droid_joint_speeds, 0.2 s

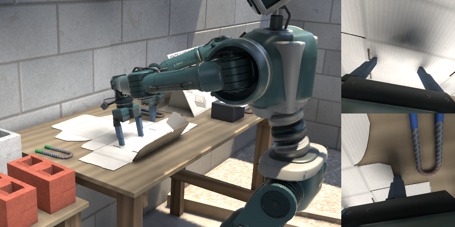R joints 85 21 -114 52 -79 67 -150, 595 -205 792, 1 -2 -100, 1 -100 2, 0. L joints 75 3 -92 45 -89 88 -138, 524 41 797, -25 0 -97, 1 -100 0, 110. Torso joints 372. Base. Camera -425 1324 1398, 50 -81 -30, -85 -53 4

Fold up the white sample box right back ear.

[0.00, -0.07, 0.01, -0.01, -0.01, 0.02, 0.06, 1.00, 0.00, 0.01, 0.00, 0.02, 0.00, 0.00, 0.00, 0.00, 0.000, 0.000, 0.000, 0.00]
